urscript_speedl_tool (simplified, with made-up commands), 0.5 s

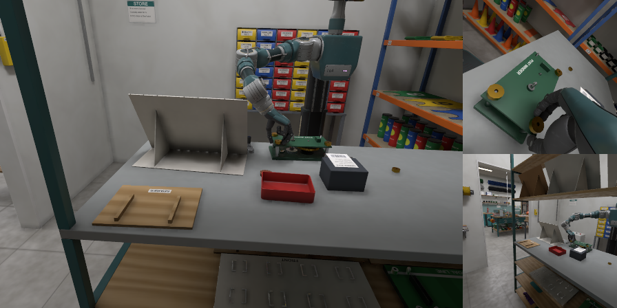R 194 373 1028, 0 100 -1, 100 0 7, 32, tips 16 24 124, 24 71 125, 6 70 125, -10 40 58, -22 40 54. Base. Camera 455, 1 39 92, 100 -2 0

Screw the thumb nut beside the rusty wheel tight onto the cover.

speedl(in_tool([0.000, 0.002, -0.001, 0.00, -0.01, -2.03]), a=5)
rq_move(165)
set_thumb([-0.001, -0.002, 0.000])
set_index([0.000, 0.000, 0.000])
set_middle([0.000, 0.000, 0.000])
set_ring([0.000, 0.000, 0.006])
set_little([0.001, -0.003, 0.007])
set_base([0.000, 0.000, 0.000])
